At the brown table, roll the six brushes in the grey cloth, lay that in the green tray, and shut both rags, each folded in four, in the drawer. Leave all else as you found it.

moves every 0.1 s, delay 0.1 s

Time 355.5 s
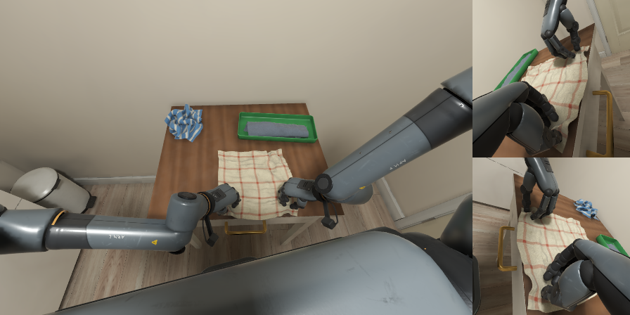C556 R544652307500600492420505560010t517533624i525560625m506560625r486560621e591519303 L494655305505600505428507431016t517470624i525437624m506437625r486437621e390579268 E487556

Rm500503500 L498500498r500496500
Rt500496500i500504500m500504500r500504500 L498500498t500506500i500496500m500495500r500495500
Rt500497500i500503500m500503500r500503500 L498500498t500506500i500496500
Rt500495500i500505500m500505500r500505500 L498500497t500507500i500495500m500495500r500496500
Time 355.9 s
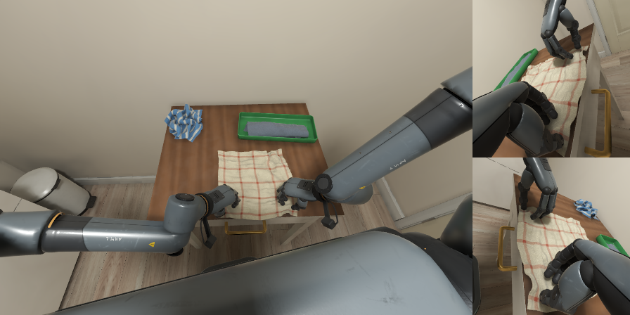C556 R544652307500600492420505560020t517528624i525565625m506565625r486566621e591519303 L493655304505600505428507431026t517475624i525432624m506431625r485431621e389579267 E487556

L498500498t500506500m500497500r500497500
Rm500502500
hold
hold
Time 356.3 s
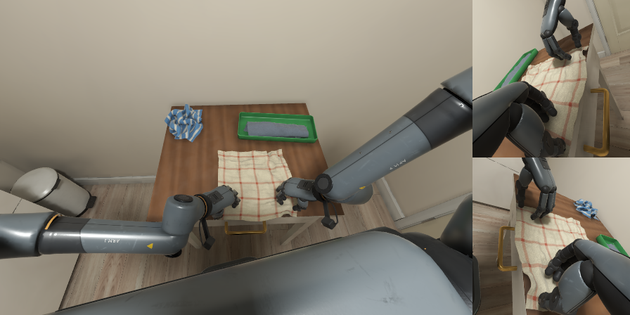C556 R544652307500600492420505560030t516524624i526570625m506570625r485570621e591519303 L492654303505600505428507431038t517482624i526427625m506427625r485427621e389579266 E487556

hold
R500498500t500497500i500503500m500503500r500503500 L500495500500499500500
R500495501 L500488501500497500500t500500499
R500493501e506494493 L499483505499494500500t500498500
R500491501e508493490 L499481508499491500500
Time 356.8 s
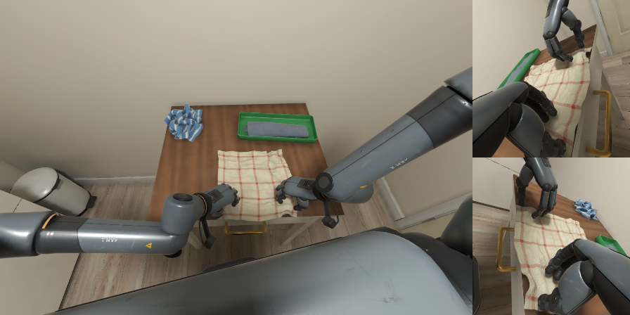C556 R544651307500600492420505560035t516521624i526573625m506573625r485573621e591518302 L492651303504600505430506429038t517482623i526427625m506427625r485427621e388578266 E487556

R500490502e505491491 L499484511500487501500e503498506
R500489503e502490493 L499489515500485501500t500499500
R500489504e500489494 L499492517500484500500
R500490506e500490493 L498493517500483500500
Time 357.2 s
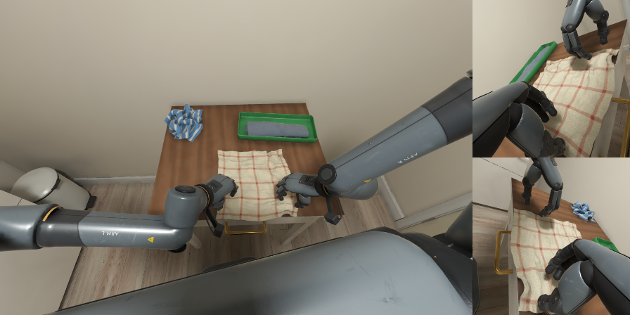C556 R544646308500600492420505560036t516521624i526573625m506573625r485573621e593514298 L491645309503600505446505416037t517480623i526427625m506427625r485427621e389577269 E487556

R501491507e500491494 L498493517500483500500
R501491507e500492494 L498494517500484500500
R501491508e500492494 L499494517500484500500
R500491508e499493494 L499494518500484500500
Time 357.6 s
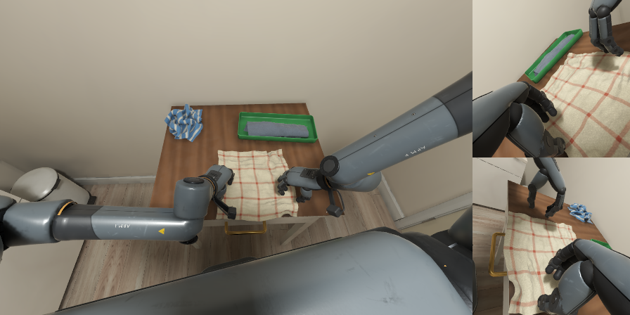C556 R544642311500600492420505560036t516521624i526573625m506573625r485573621e593510295 L490642317502600505468505405036t517480623i526427625m506427625r485427621e393580271 E487556

R501491508e499493495 L498496520501484500500
R501492508 L499499521501484500500
R501493507 L499501519500486500500
R500494506 L499501516500489500500
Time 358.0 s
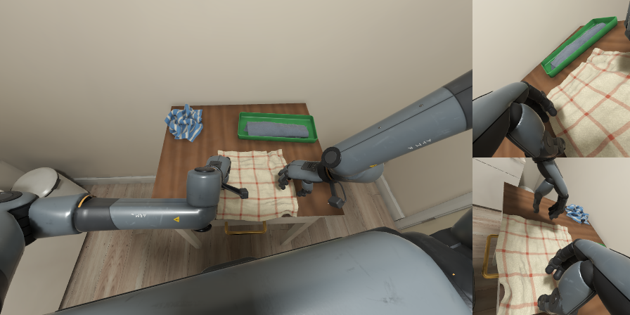C556 R545639315500600492420505560036t516521624i526573625m506573625r485573621e593507293 L490641325501600505492505400036t517480623i526427625m506427625r485427621e399584274 E487556

R500496504 L500501511500493500500
R500498502 L500501507500495500500
hold
hold
